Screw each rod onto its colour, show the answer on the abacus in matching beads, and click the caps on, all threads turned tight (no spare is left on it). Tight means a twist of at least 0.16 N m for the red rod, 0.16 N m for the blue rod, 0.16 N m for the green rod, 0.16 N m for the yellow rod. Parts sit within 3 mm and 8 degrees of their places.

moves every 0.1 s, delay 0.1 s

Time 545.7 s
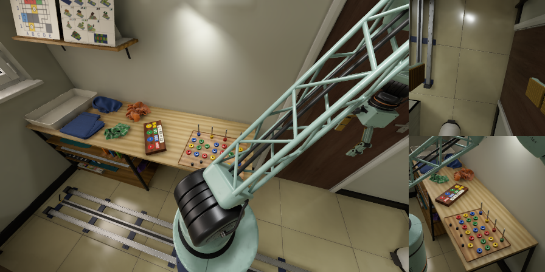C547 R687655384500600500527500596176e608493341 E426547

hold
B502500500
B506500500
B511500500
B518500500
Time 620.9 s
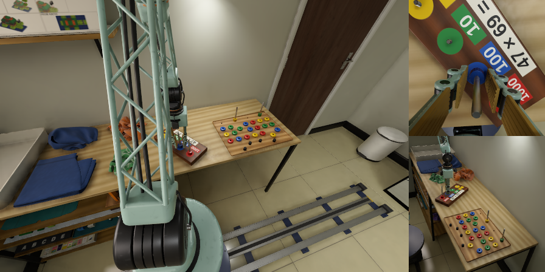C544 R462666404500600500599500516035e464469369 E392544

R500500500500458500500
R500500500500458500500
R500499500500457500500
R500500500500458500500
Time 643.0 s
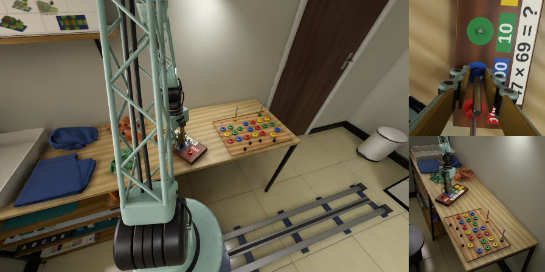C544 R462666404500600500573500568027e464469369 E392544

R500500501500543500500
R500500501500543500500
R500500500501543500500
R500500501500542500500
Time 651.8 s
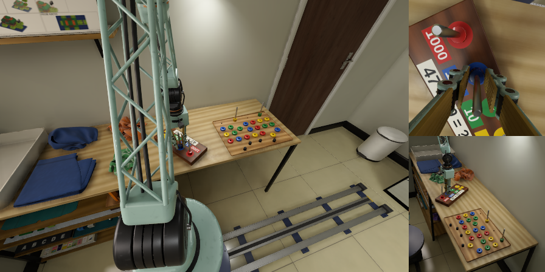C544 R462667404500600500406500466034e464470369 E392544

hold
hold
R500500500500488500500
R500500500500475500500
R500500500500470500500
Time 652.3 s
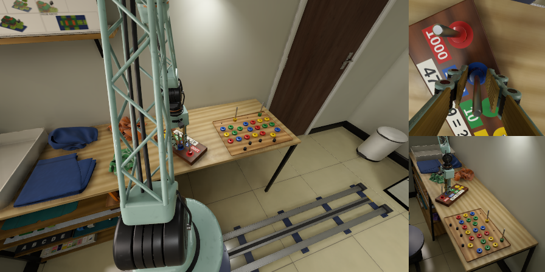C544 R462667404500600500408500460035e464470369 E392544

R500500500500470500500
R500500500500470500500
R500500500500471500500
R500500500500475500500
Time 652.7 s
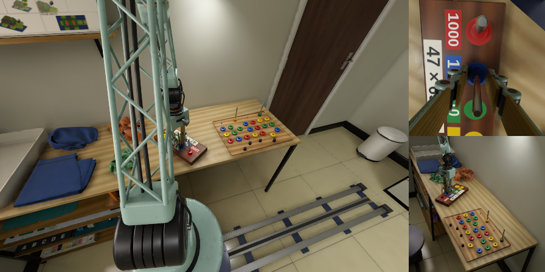C544 R462667404500600500434500425035e464470369 E392544

R500500500500480500465
R500500500500487500500
R500500500500492500500
hold
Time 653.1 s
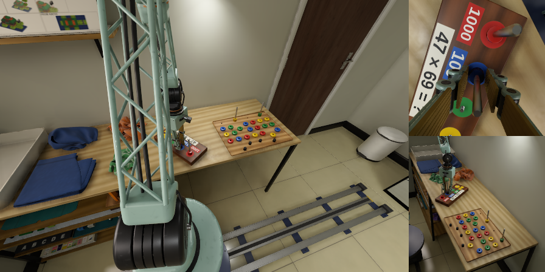C544 R462667404500600500460500408027e464470369 E392544

hold
hold
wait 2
R500500500500515500500
R500500500500529500500
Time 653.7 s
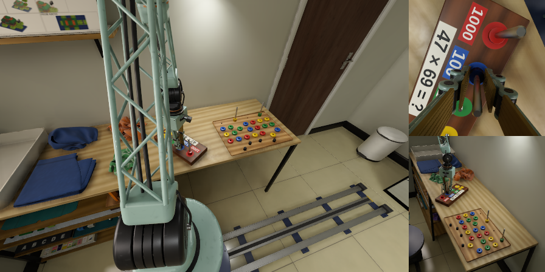C544 R462667404500600500463500407027e464470369 E392544

R500500500500536500500
R500500500500536500500
R500500500500536500500
R500500500500534500500
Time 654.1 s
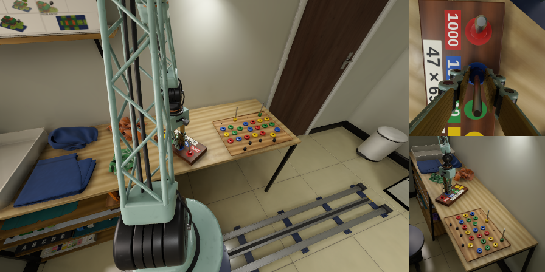C544 R462667404500600500425500434027e464470369 E392544

R500500500500522500500
hold
hold
hold
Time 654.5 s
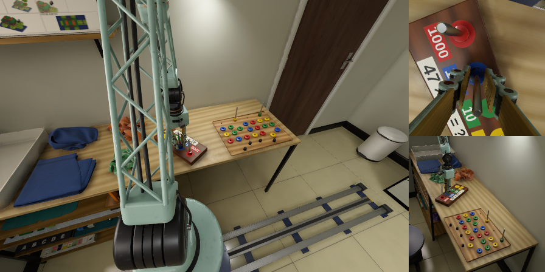C544 R462667404500600500408500460027e464470369 E392544

R500500500500500500510
hold
hold
hold
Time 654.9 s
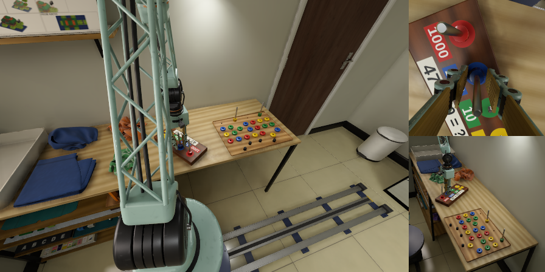C544 R462667404500600500408500460037e464470369 E392544

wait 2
R500494500
R500485500500499500509
R500471500500497500500
R500460501500493500500
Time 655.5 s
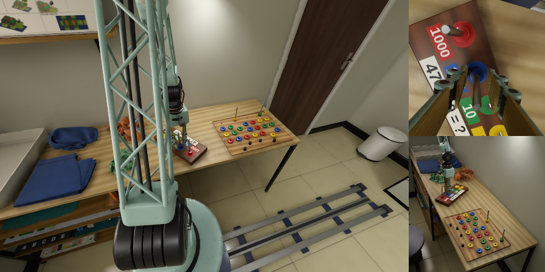C544 R462663404500600500409500459040e465468367 E392544

R500450500500488500500
R500445500500484500500
R500449500499480500500
R503460502499478500500
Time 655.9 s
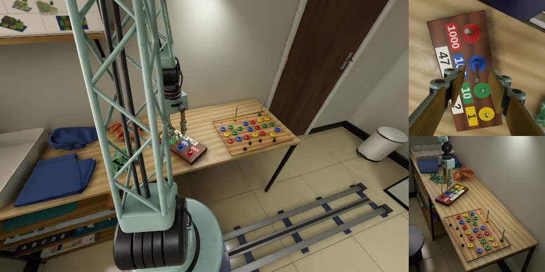C544 R462641404500600501418500443046e466456347 E392544

R513471509499476499500
R525478516499475499500
R538485525499474500500
R548490531499475500500
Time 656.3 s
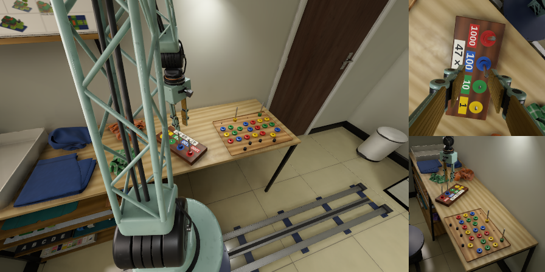C544 R469630409500600500443500418046e469452336 E392544

R554492534500475500500
R555495535500475499500
R555497534501475498500
R555499534501475498500
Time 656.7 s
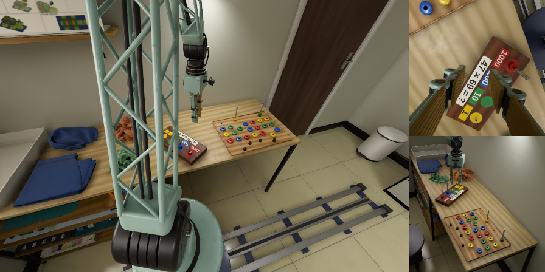C544 R491626423498600499476498403046e479455343 E392544

R555500534501475498500
R556501535501475498500
R555501534502476498500
R555502534502475498500
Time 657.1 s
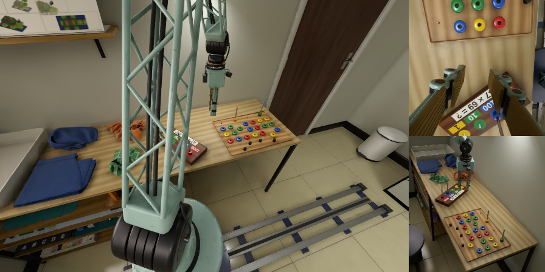C544 R514626437498600498513499401046e491461353 E392544

R555503534502475497500
R555504535501475497500
R555504535501475498500
R555505536502475498500
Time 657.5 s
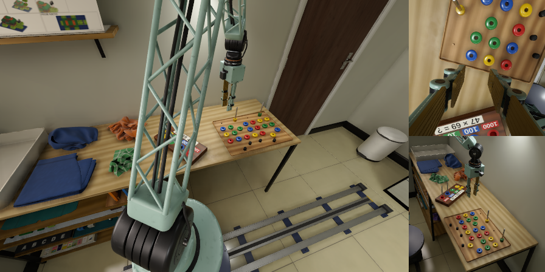C544 R536626451498600498547499412046e503469363 E392544

R555505535502475498500
R555505534502475498500
R555507534502475498500
R555509534502475499500
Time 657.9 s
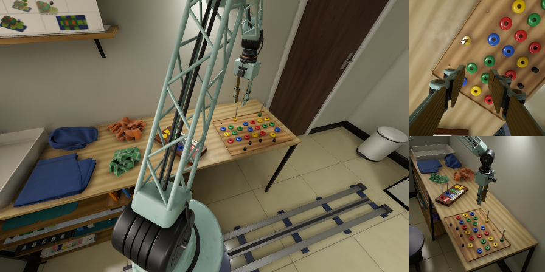C544 R559628465499600498576500435046e515481373 E392544

R554509535502475499500
R555510535502475498500
R554511534502475498500
R554512534502476498500
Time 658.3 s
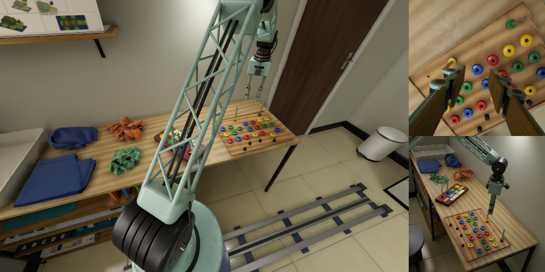C544 R581630479498600498594501467046e529497384 E392544

R552515533502476498500
R548516531502478498500
R541517526502481498500
R531517521502485499500
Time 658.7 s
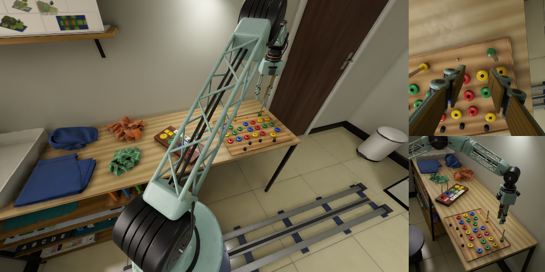C544 R602635492499600498600501499046e542518395 E392544

R520514514502490498500
R512511508502494498500
R504506504
hold
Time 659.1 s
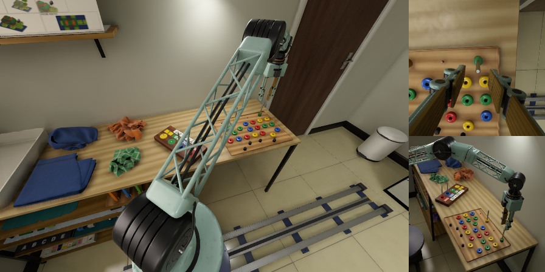C544 R610640497499600499599501513046e549532400 E392544

R500501501501500499500
hold
R500501500
R500506501
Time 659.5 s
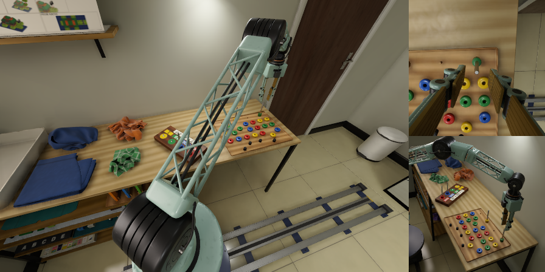C544 R610641497500600500599500513046e549531399 E392544

R500512501
R500524500
R500533499
R500541500
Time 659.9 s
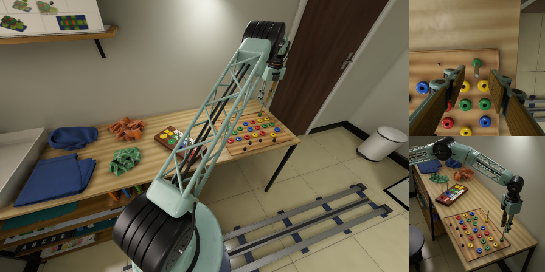C544 R610648497500600499599500513046e549533400 E392544

R500543500
R500540500
R500536500
R500528500
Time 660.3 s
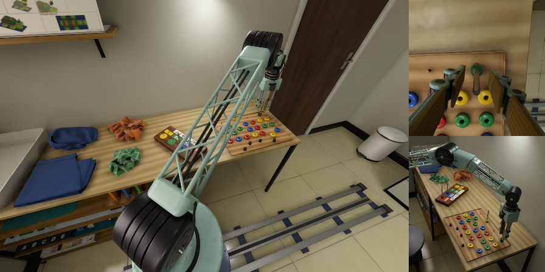C544 R610665497500600499599500513046e551540403 E392544

R500523500
R500514500
R500508500
R500504500
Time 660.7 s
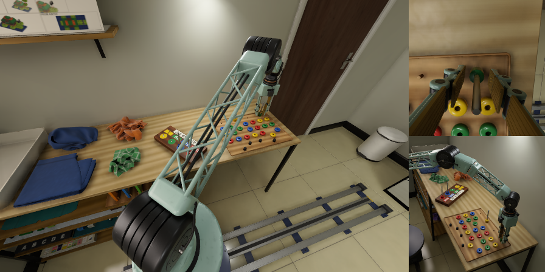C544 R610674497500600499599500513046e552545404 E392544

hold
hold
R500500500500500500460
R500500500500500500460
R500500500500500500460
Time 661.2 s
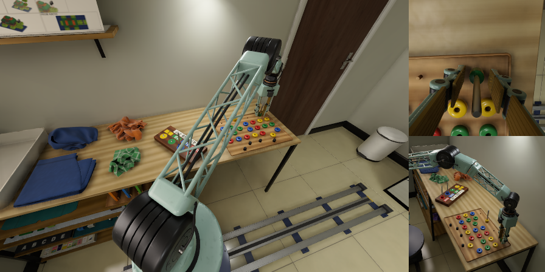C544 R610674497500600500599500513046e552545405 E392544

hold
R500500500500500500464
hold
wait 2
R500494500
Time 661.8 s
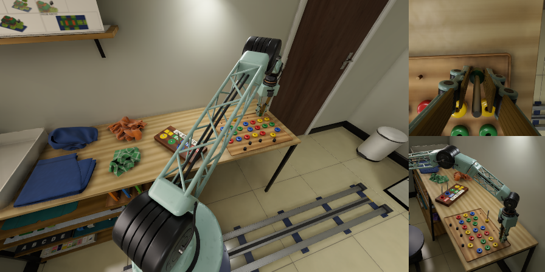C544 R610674497500600500599500513027e552545405 E392544

R500486500
R500472500500498500500
R500461500500495500500
R499454500500490500500
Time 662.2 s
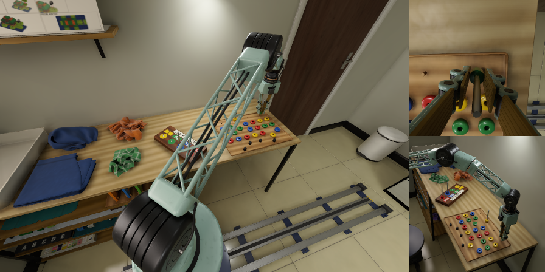C544 R610667497500600500599500515027e551542403 E392544

R497455498499486501500
R485460493499481501500
R471467486499478501500
R457473479500476500500
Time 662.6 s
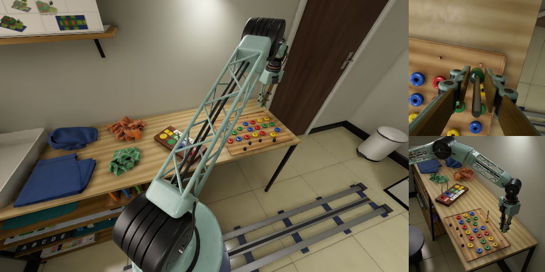C544 R606649495500600500593500538027e548531400 E392544

R449480475499475500500
R444485473498474500500
R444488473498474501500
R444491473498475502500
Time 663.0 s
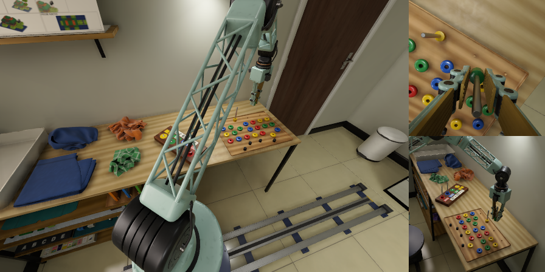C544 R585641485502600502573498569027e535507391 E392544

R444493473498475502500
R444496473498474501500
R444497473498474501500
R444498473498474502500
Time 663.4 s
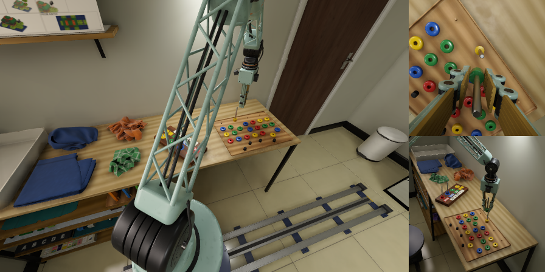C544 R561639473502600502542497591027e521491383 E392544

R444499473497475502500
R444500473498475502500
R443501473498474501500
R444501473498474501500
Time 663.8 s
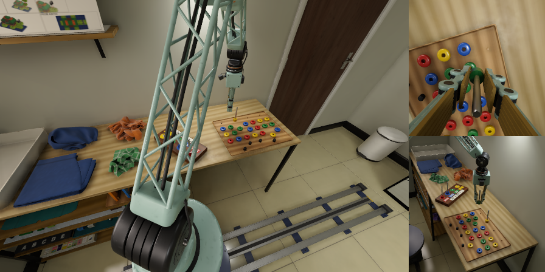C544 R538639461501600501506499600027e508480376 E392544

R444503474498474502500
R444504473498474502500
R444505473498475502500
R444506473498475502500
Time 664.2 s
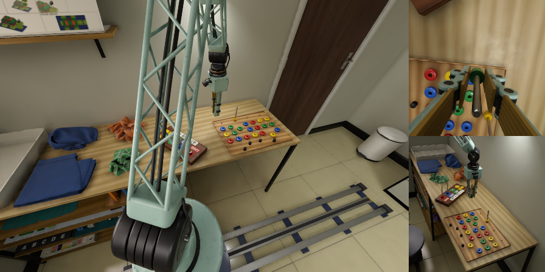C544 R514640450501600501468500595027e495472369 E392544

R444506474499474502500
R444508474499474502500
R444508474499475501500
R444511474498475501500
